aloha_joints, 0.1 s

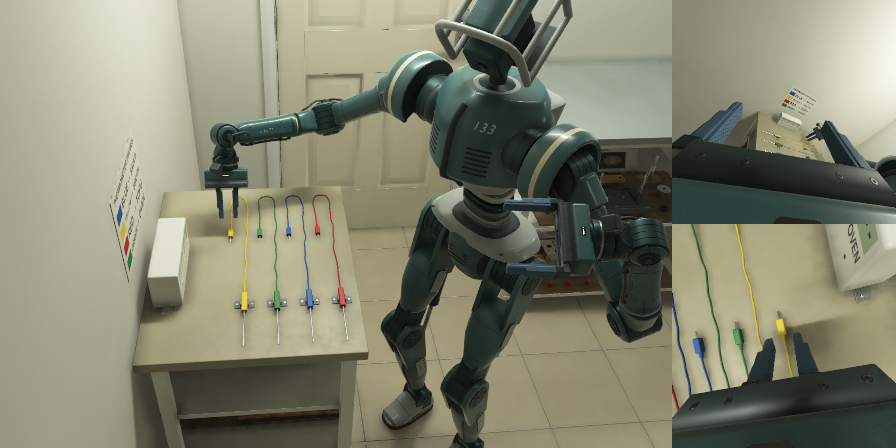R joints 18 51 -4 77 -106 85 -65, 472 -449 56, 23 37 -90, 85 -53 0, 26. L joints 3 47 54 128 -68 76 3, 354 337 461, 72 -69 -7, -64 -69 34, 110. Torso joints 488. Base. Camera 1094 806 1144, -48 -61 -63, -80 60 3
[0.051, 0.826, 0.943, 2.230, -1.190, 1.319, 0.052, 1.00, 0.313, 0.897, -0.078, 1.338, -1.857, 1.487, -1.140, 0.24, 0.488, 0.000, 0.000, 0.000]

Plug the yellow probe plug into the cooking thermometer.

[0.051, 0.826, 0.942, 2.230, -1.190, 1.319, 0.052, 1.00, 0.320, 0.855, -0.119, 1.315, -1.890, 1.441, -1.144, 0.24, 0.488, 0.000, 0.000, 0.000]
